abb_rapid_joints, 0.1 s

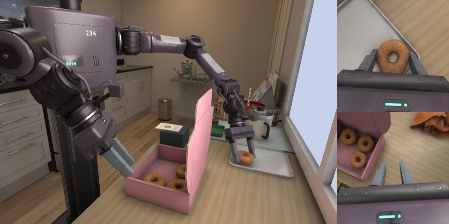R joints 77 46 -80 104 -58 -7 -95, 547 -56 184, 31 48 -82, 84 -55 0, 30. L joints 89 72 -124 83 -26 6 -93, 550 450 26, 46 -15 -88, -31 -95 0, 68. Torso joints 732. Base. Camera 887 -230 424, -73 61 -30, 64 77 2
T_ROB_R: MoveAbsJ [77.3,45.8,-80.0,103.5,-57.5,-7.2,-94.8], vmax, fine, tool0;
T_ROB_R: g_MoveTo 30.0;
T_ROB_L: MoveAbsJ [88.8,71.7,-124.1,82.9,-25.9,6.1,-93.2], vmax, fine, tool0;
T_ROB_L: g_MoveTo 67.9;
Set_torso [731.6];
Set_base [0.0,0.0,0.0];

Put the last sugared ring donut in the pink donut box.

T_ROB_R: MoveAbsJ [77.3,45.8,-80.0,103.6,-57.5,-7.2,-94.8], vmax, fine, tool0;
T_ROB_L: MoveAbsJ [91.4,73.6,-123.1,84.9,-29.4,5.7,-93.9], vmax, fine, tool0;
T_ROB_L: g_MoveTo 67.2;
